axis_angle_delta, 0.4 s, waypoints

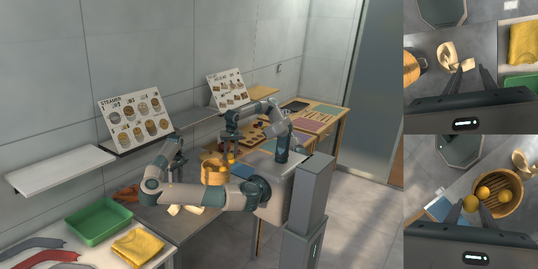R 451 -133 235, -1 -1 -100, 68 73 -1, 48. L 500 278 198, -1 0 -100, -4 100 0, 50. Base. Camera -549 1257 1126, 61 -68 -40, -74 -67 1

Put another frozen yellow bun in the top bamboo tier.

right position: 1.1 11.3 -1.2; rotation: 0.95 -0.29 0.14 0.5; gripper: 4.8
left position: 0.0 0.1 0.0
base: 0.0 0.0 0.0
